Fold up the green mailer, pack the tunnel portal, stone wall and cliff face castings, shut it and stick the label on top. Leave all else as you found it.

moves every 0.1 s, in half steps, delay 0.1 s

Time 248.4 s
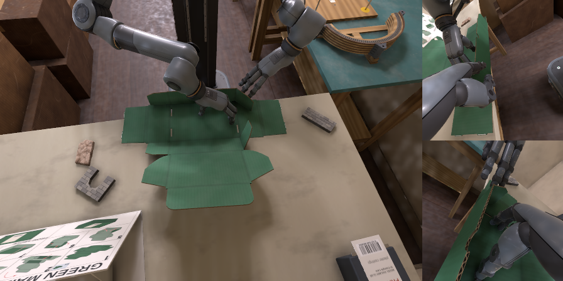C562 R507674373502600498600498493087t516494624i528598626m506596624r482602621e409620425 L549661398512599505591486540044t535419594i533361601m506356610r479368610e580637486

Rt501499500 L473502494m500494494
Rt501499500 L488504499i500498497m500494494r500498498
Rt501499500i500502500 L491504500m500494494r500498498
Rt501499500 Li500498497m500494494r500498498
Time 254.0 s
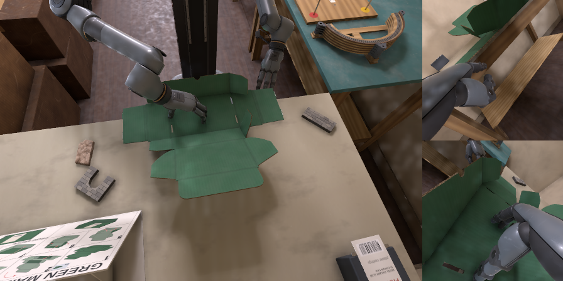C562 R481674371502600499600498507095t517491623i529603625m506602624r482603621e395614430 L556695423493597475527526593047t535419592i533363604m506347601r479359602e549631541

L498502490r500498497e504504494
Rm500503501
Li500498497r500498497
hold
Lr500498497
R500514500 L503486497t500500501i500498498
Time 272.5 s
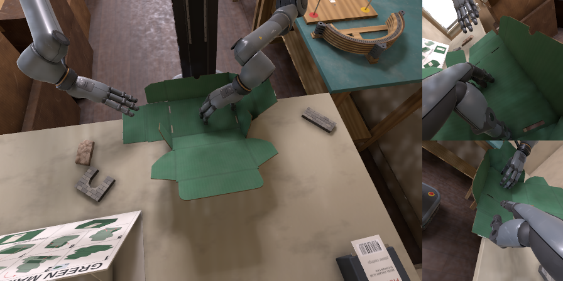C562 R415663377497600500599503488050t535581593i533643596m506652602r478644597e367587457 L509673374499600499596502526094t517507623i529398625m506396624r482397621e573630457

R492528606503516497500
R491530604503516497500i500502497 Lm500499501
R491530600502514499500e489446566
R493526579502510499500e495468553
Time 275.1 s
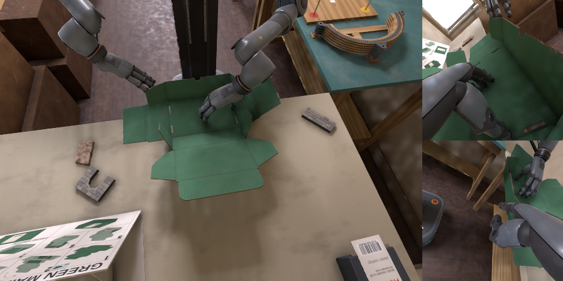C562 R426667400493600501598507479048t535581593i533639601m506652602r478643598e364572466 L509673374498600498596502526094t517508623i529398625m506397625r482397621e573630457

R529478426502492504500r500503497 Lm500502501
R543488438500490504500i500502497r500502497
R558492457499490507500m500502498r500501498
R564496476499490507500i500502498r500500499
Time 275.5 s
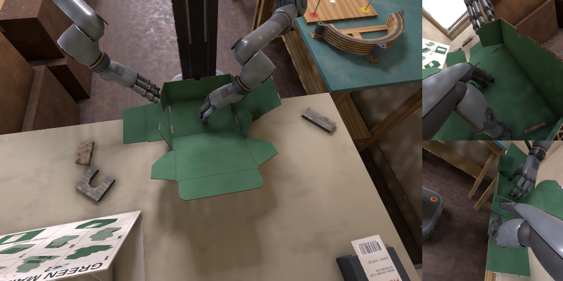C562 R436663386488599502598512488047t535581593i533638602m506651603r478645595e368586454 L509673374498600498596502526094t517508623i529398625m506397625r482397621e573630457

R558498492501490506500r500499502
R540500502
R518502501501498502500 Lm500502501
R504502498500498500500i500502497r500501498
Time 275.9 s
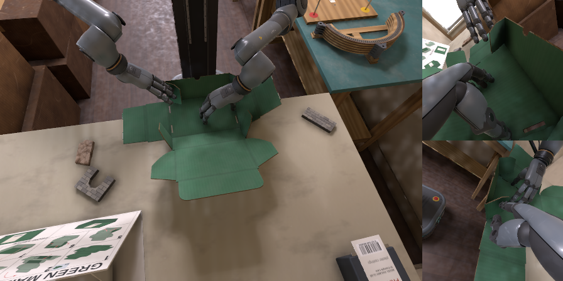C562 R445662385485599502599515492049t535581593i533639601m506653601r478645597e371591449 L509673374498600499596502526094t517508623i529398625m506397625r482397621e572630457

hold
hold
Rr500502497
Ri500502497r500502497
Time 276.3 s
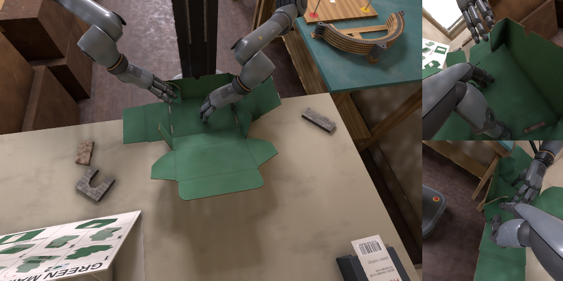C562 R445662385485599501599515493048t535581593i533639602m506653601r478644598e371592449 L509673374498600499596502526094t517508623i529398625m506397625r482397621e572630457

R480504498499504498500r500502497 Lm500502501
R440506498497510493500r500502497
R409508501497514488500i500502497r500502497
R394510503495516485500r500502497
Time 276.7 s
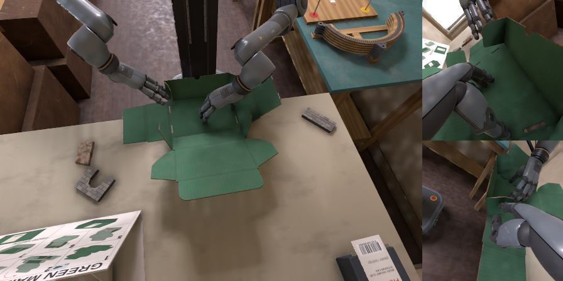C562 R436663385489599500599511488048t535581593i533638602m506653601r478643599e369588453 L509673374498600499596502526094t517507623i529398625m506397625r482397621e572630457

R398512506495518483500r500502497
R409516511495520483500i500502498r500502497
R429520522497520484500r500502497
R451526539497520484500r500502497
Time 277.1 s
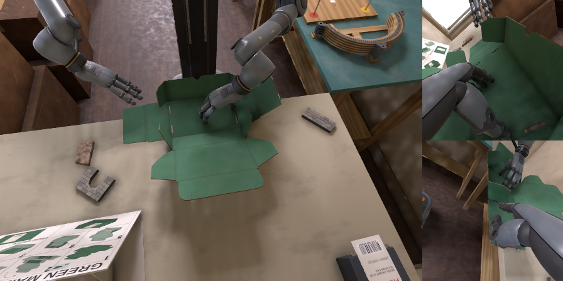C562 R415665388502600496596497473048t535581593i533638602m506653601r478642600e364577465 L509673374498600499596502526094t517508623i529398625m506397624r482397621e572630457

R467538558496518486500i500502498r500502497
R475554577497516488500i500502498e502520584
R481570565496516486500i500502498r500502497e509540570
R484588533495518485500i500502498e517570549
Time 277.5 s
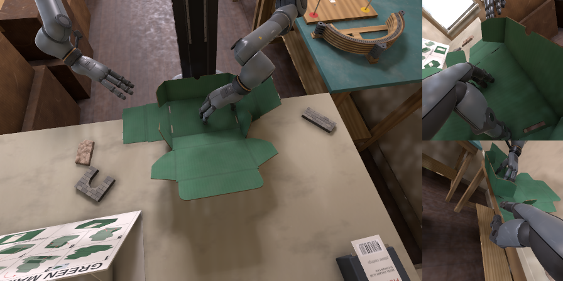C562 R408675402512599492591486460050t535581593i533641599m506653601r479641601e364581482 L509673374498600499596502526094t517508623i529398625m506397624r482397621e572630457

R489596500495520485500i500502498r500502497e525590522 Lm500503501
R496592476496518486500i500502498
R507570460499512492500i500502498r500502497
R521538447i500502498
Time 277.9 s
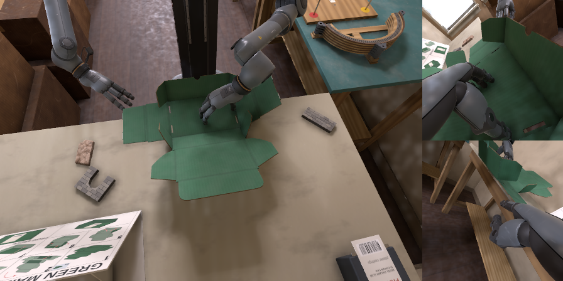C562 R407694401522597486582474449051t535581593i533643597m506653601r479640602e369599488 L509673374498600499596502526094t517508623i529398625m506397624r482397621e572630457

R526514449500500500500i500502498r500502497
R523506462i500502498
R514502477i500502498r500502497
R506500489
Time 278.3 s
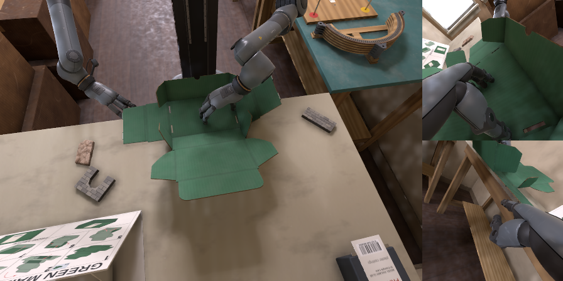C562 R412698392522597486582474449052t535581593i534645594m506653601r479639603e372607480 L509673374498600499596502526094t517508623i529398625m506397624r482397621e572630457

Rr500502497
Ri500499501
Rr500503497
Ri500498502r500503497
Ri500498502
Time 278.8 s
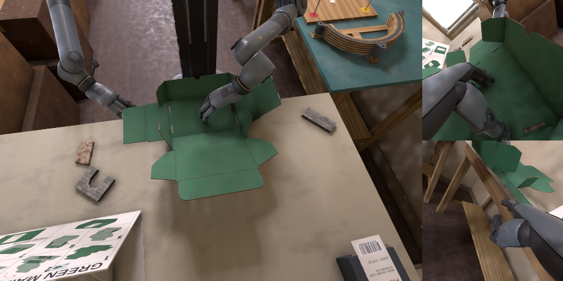C562 R412697391522597486582474449051t535581593i534645594m506653601r479639604e372607479 L509673374498600499596502526094t517508623i529398625m506397624r482397621e572630457

Rr500502498
R501500497r500502498
Rr500502497
Rr500502497
